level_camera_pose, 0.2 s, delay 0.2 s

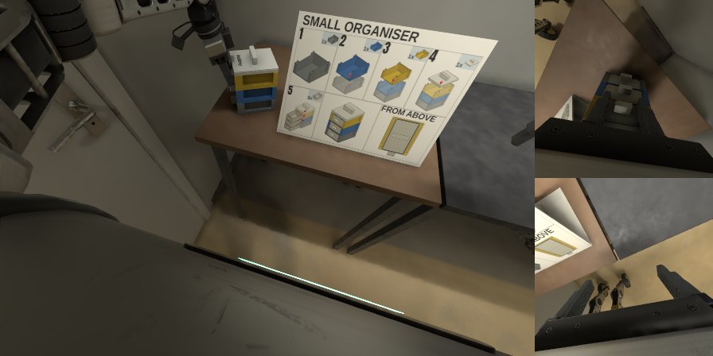R 492 272 207, 3 100 4, 87 0 -50, 110. L -113 376 566, 21 98 4, -21 0 98, 46. Base. Head 17 60. Camera 1340, 0 87 50, 100 0 0
R623568302503600504587500450110 L472594391521598504479500598046 B500500500 E500500

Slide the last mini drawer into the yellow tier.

L473594392
